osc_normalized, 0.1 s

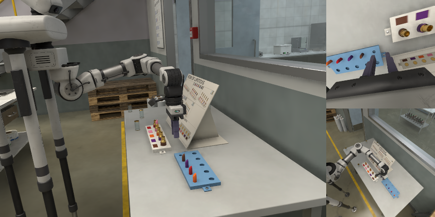R 663 -233 96, -1 0 -100, 0 100 0, 28. Base. Camera 479 -1170 459, 14 95 -26, 98 -17 -7

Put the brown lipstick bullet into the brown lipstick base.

[0.017, -0.125, -0.021, 0.000, 0.000, 0.000, 0.49, 0.000, 0.000, 0.000]
